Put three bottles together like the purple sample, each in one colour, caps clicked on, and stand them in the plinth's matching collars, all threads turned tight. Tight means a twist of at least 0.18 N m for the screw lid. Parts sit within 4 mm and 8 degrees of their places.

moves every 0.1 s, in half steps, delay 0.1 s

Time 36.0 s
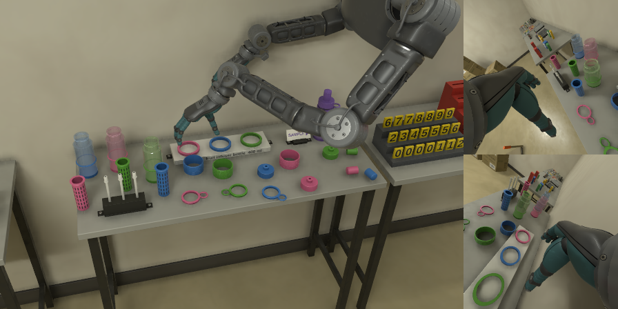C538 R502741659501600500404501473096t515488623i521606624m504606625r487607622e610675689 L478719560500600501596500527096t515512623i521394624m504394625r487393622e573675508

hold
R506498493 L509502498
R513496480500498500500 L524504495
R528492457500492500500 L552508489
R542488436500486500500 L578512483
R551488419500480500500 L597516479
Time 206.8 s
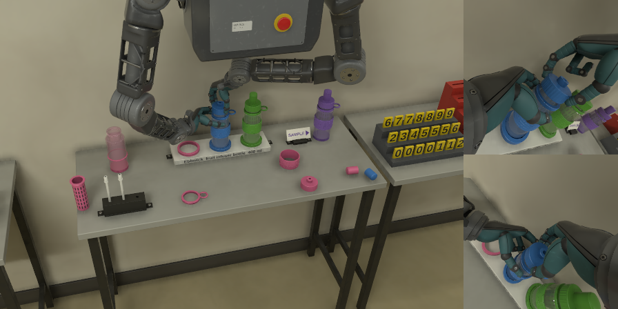C538 R492750644502600502446500584053t515514624i524582625m507582625r490544555e595685610 L492763645592530526527500404060t515490624i523415625m507415625r490457556e434688548

R499502498500584498500
R499502498500582500500e418516446
R499502498500582500500
R499502498500582498500
R499502498499580498500e410498479
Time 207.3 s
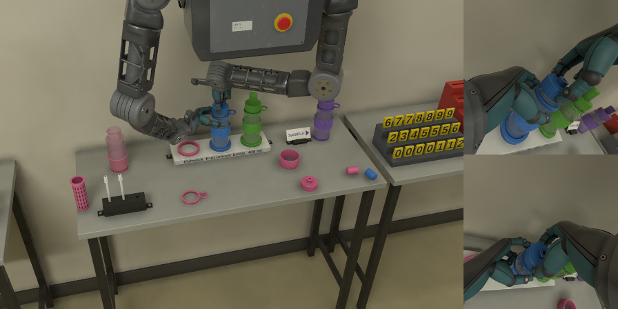C538 R491749644503600501521499598053t515514624i524582626m507582625r490544555e575691594 L492763645592530526527500404060t515490624i523416625m507415625r490457556e435688548

R498502500498580500500e424494517
R498502500500576500500e437492541
R498502500500570500500e447490543
R498502500498550500500t501517498e463490537
R500500500498530500500e480494526
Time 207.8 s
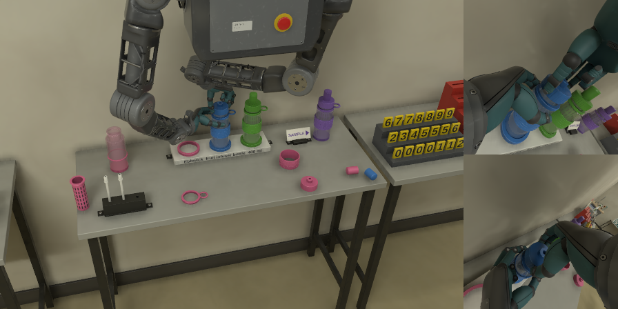C538 R491749644502600499579499562053t515514624i524582626m507582625r490544555e556689597 L492763645592530526527500404060t515490624i523416625m507415625r490457556e434688548

R500500500498514500500
hold
hold
Rt500509499i499496500m500495499e502500509 L500500500
Rt500501500i500500501m500499500
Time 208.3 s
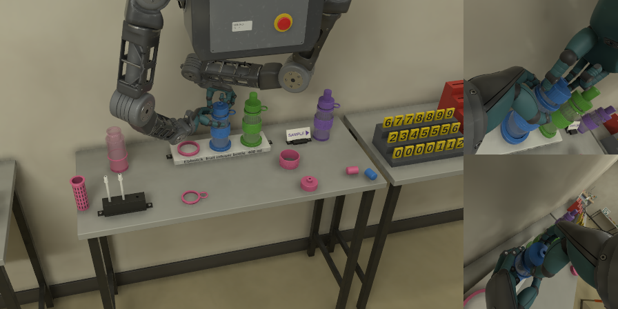C538 R491749644503600498584499554053t516514624i524582626m507582625r490544555e553688600 L492763645592530526527499404060t515490624i523416625m507415625r490457556e434688548

Rt500498500i500502500m500502500e505500513
R500500498500498500500t500496500i500504500m500504500e508498518
R500500500500488500500t500490500i500508499m500508500r500499502e517500524
R498500501500474500500r500499505
R500500502500446500500t499495500i500503500m500503501r500499506
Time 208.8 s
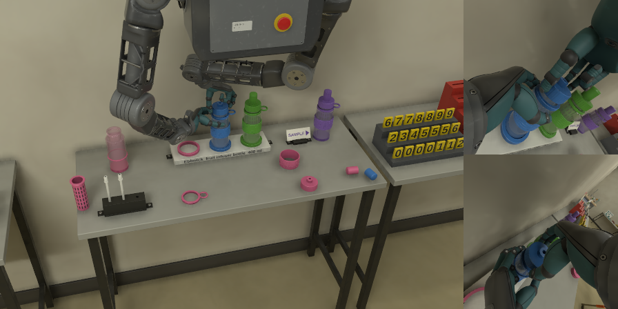C538 R491749644503600499580498560068t516506625i524589626m507589625r490543557e555688605 L492763645592530526527500404060t515490624i523416625m507415625r490457556e434688548

R500500500500418502500m499500500r500499505
R504502501500402502500r500499505e596494549
R502500500500396500500t500501500r500498504
R502500500500394500500
R500500498498394501500e593464569
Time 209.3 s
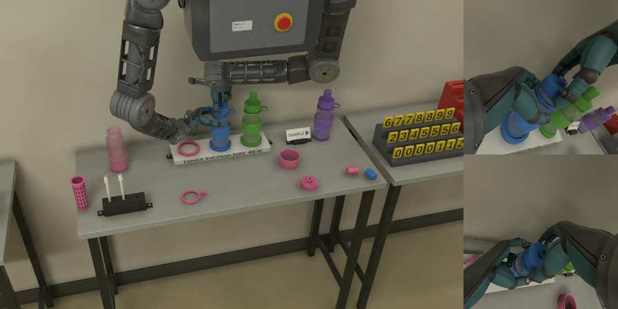C538 R491750644504600501510498599072t515503625i524590626m506590625r490540565e575687615 L492763645592530526527500404060t515490624i523416625m507415625r490457556e435688548

R502500500500394502500r500500501
R501500502500394502500e573444576
R502500499498394501500
R501498502498394501500e538428585
R500498500500398502500
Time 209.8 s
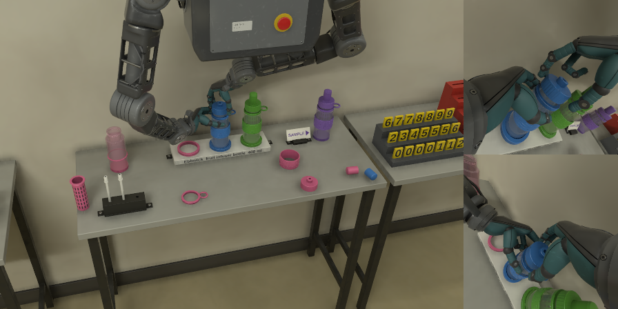C538 R492750644503600503422500562071t515504625i524590626m506590625r490540566e596674634 L492763645592530526527500404060t515490624i523416625m507415625r490457556e434688548

R499498504500408502500t500504500i499496500m500495500e489416594
R500498502498434501500
R499498506498462501500t500504500m500495500
R498500501498482500500t500504500i500497500m501500500
Rt500504500i500496500m500501500
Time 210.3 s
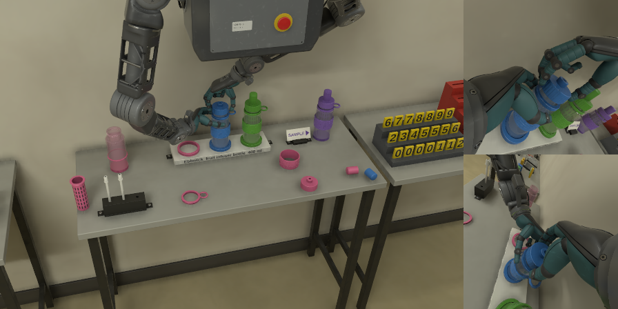C538 R493751644500600504400500504063t515508625i523586626m506585625r490540566e594657654 L492763645592530526527500404060t515490624i523416625m507415625r490457556e435688548

Rt500504500m500501500
Rt500504500i500501500
R500500500t500504500
R500500500500502500500t500504500
R500500500500510502500t500504500i500501500
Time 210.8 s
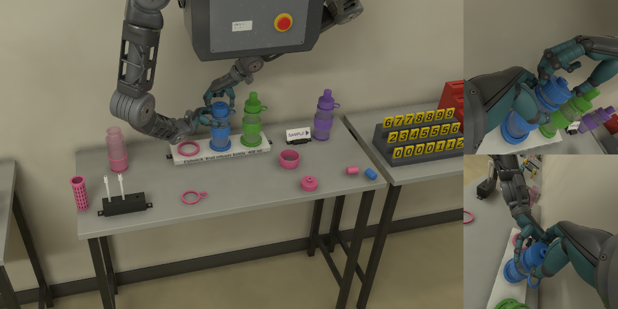C538 R493750644501600504400501503058t515513625i523586626m506586625r490540566e593655655 L492763645592530526527500404060t515490624i523416625m507415625r490457556e435688548

R500500498500520500500t500502500i500499500m500498500
R499500498500542500500t501507499i500496500m500495500r500500498
R498500500500562500500t501513498i500493500m500492499r500500497e522564431
R500502498500574500500t501515498r500500497
R498500501502580500500t501516498i499492500m500491499r500500497
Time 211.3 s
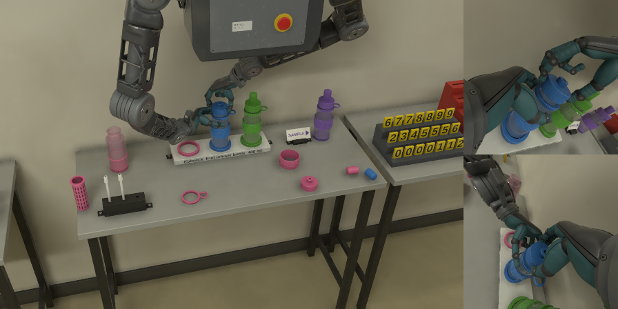C538 R492750644501600503408500539054t515516624i524585626m506585625r490540564e598665645 L492763645592530526527499404060t515490624i523416625m507415625r490457556e434688548

R498500500502582500500r500500497e477558431
R498500500502582499500r500500497
R498500501500582498500i499492499r500500497
R498500500500582500500e446542442
R500500502500580498500i499493499r500501497
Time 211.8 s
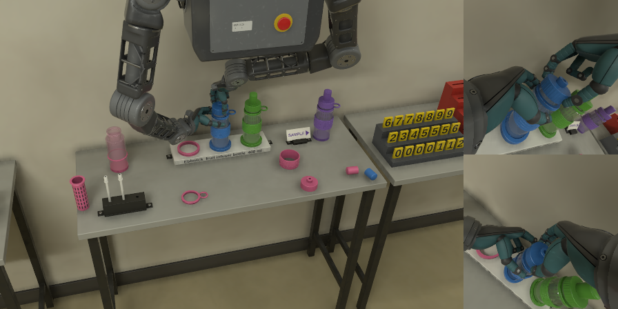C538 R491750644503600501461500592054t515516625i524584626m506584625r490540559e591680626 L492763645592530526527499404060t515490624i523416625m507415625r490457556e434688548

R500500502500580498500
R498500500500580498500e427526450 Lt502459489r500499500
R498500500502580499500t501516497r500501499
R498500501502580499500
R500500500500580498500e422506464
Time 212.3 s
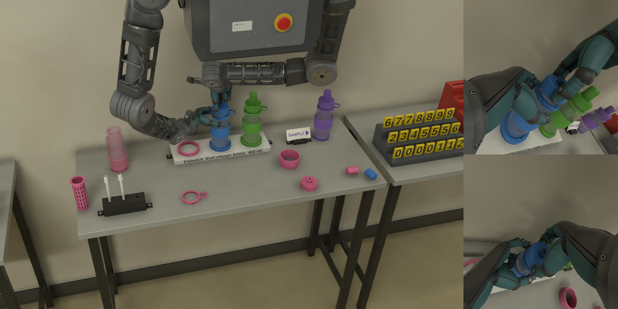C538 R491750644503600500536499593054t515515624i524584625m506584625r490542556e573688612 L492763645592530526527499404060t515490624i523416625m507415625r490457556e434688548

R500500502500576500500
R500500502500568500500e439492498
R500500500500550498500e461490520
R501500502500530498500e479492522
R500500498500514500500
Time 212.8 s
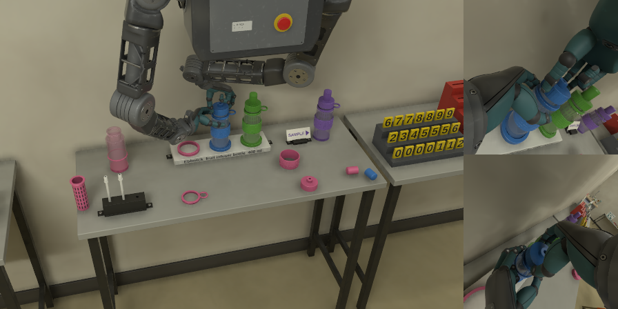C538 R491750644503600499582498557054t516515624i524584625m506584625r490542556e556688608 L492763645592530526527500404060t515490624i523416625m507415625r490456556e434688548

hold
hold
hold
Rt500508499i500496500m500496499e502498509
R500498500t499500500i500499500m500499500
Rt500498500i500502500m500502500e503496515
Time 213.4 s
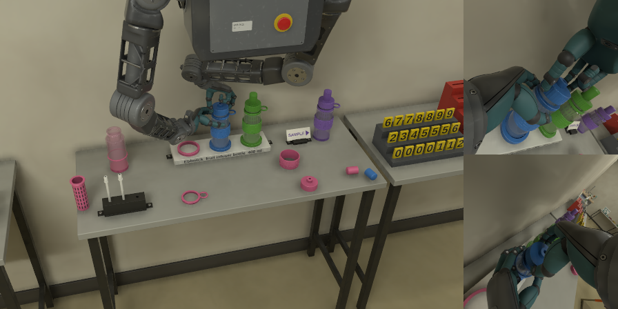C538 R491750644503600499584499554054t516515624i524584625m506584625r490542556e555687610 L492763644592530526527500404060t515490624i524416625m507415625r490456556e434688548

Rt500496500i500504500m500504500
R501500502500490500500t499490500i499508500m500508500r500499502
R500502500498478500500t499490500i500506500m500505500r500499505
R500500500500456500500t499494500i500501500m500501500r500499505
R500498500500434502500r500499506
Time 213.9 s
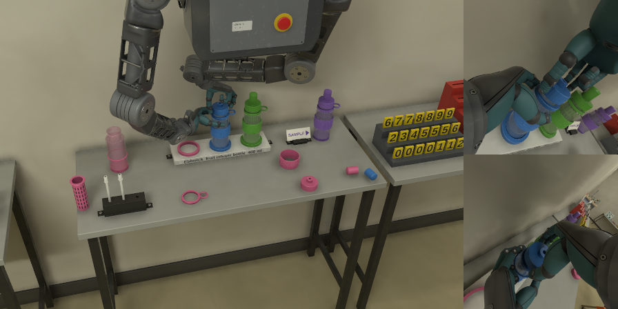C538 R491750644503600498580499560071t516505625i524591625m506591625r490541558e557687613 L492763645592530526527499404060t515490624i523416625m507415625r490456556e434688548

R502500500500418500500r500499505
R500500502500408500500
R500500500500406502500r500500502e582478556
R502500500500406502500
R502500500500406502500e576462563
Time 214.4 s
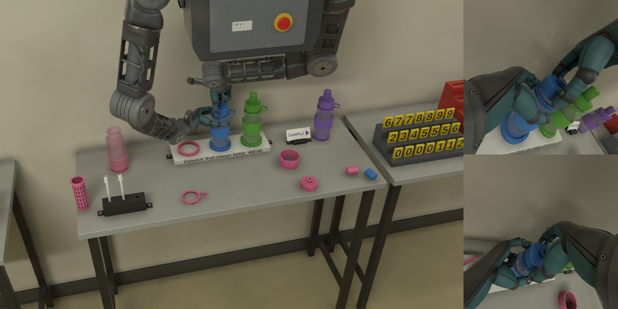C538 R491750644504600501515499599071t515504624i524590625m506590625r490540565e575684623 L492763645592530526527499404060t515490624i523416625m507415625r490456556e434688548

R502500499500406502500
R502500500500406500500e561446563
R502500500498406500500
R500500502498406501500e536434566
R502500500498408501500
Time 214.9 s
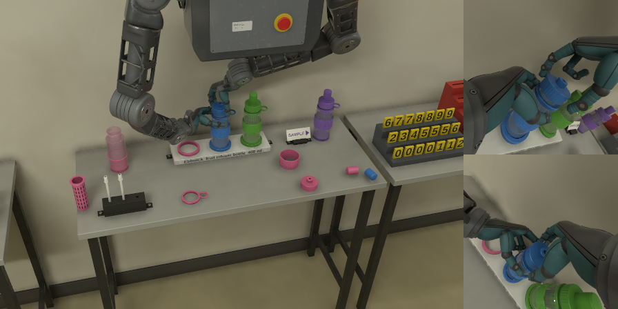C538 R492751644503600504432500574071t515504624i524590625m506590625r490540566e593672640 L492763645592530526527499404060t515490624i523416625m507415625r490456556e434688548

R501498502498414501500e498426571
R500498502498424501500t500505500i500495500m500495500
R499498504500446502500
R499498504500470502500t500505500i500495500m500495500
R500500502498486500500t500504500i500495500m500500499
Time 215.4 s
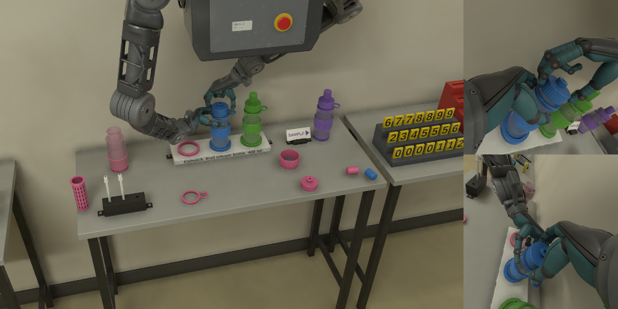C538 R493751644500600504400500509064t515507624i524586625m506587625r490540566e592654657 L492763645592530526527499404060t515490624i523416625m507415625r490456556e435688548

Rt500504500i499500500m500501500
Rt500504500i500501500m500501500
Rt500504500
Rt500504500
R498500500500502500500t500504500
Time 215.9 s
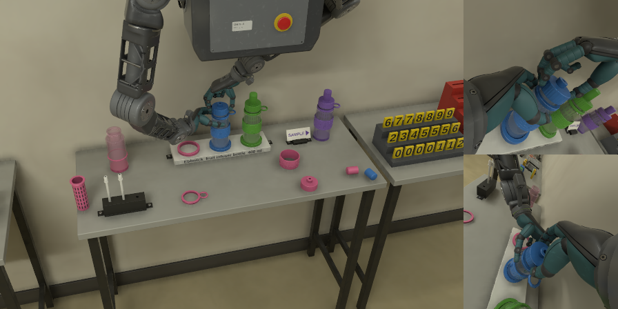C538 R493751644500600504400500503058t515514624i524586625m506587625r490540566e590651659 L492763645592530526527499404060t515490624i523416625m507415625r490456556e435688548

R498500500500510500500
R498500500500520500500t500504500i500497500m500497500
R499500498500540500500t501510499i499494500m500494500r500500497e524546458
R499500498500562500500t502515498i499492500m500492499
R499500498500574500500r500500497e518570432
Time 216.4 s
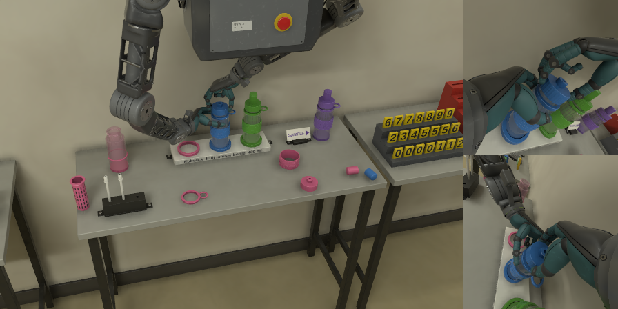C538 R492751644501600503405500532054t514515624i524584625m506585625r490540564e595661650 L491763645592530526527499404060t515490624i523416625m507415625r490456556e434688548

R498500500502580500500t502516498i499492500m500492499r500500497
R498500500502582500500e483560439
R498500500500582500500t502516497r500500497
R498500501502582500500r500501497
R498500500502582499500e449548445
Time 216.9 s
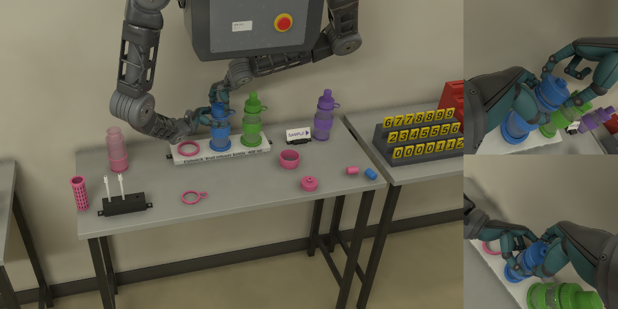C538 R492751644502600502447500585054t515516624i524584626m506584625r490540560e592674637 L492763645592530526527499404060t515490624i523416625m507415625r490456556e434688548

R498500500500582498500r500501498
R498500501500580498500
R498500500500580498500t501516498r500501498e433528452
R500500502500580498500
R500500502500580500500
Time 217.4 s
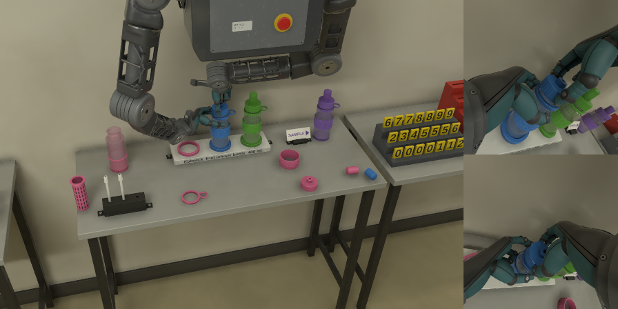C538 R491750644503600500521499598054t515516624i524584626m506584625r490542557e577685622 L492763645592530526527499404060t515490624i523416625m507415625r490456556e434688548

R500500500500580500500
R500500500500576498500e430504465
R500500502500568498500
R500500502500550498500e458496494
R500500500500530500500e477494511
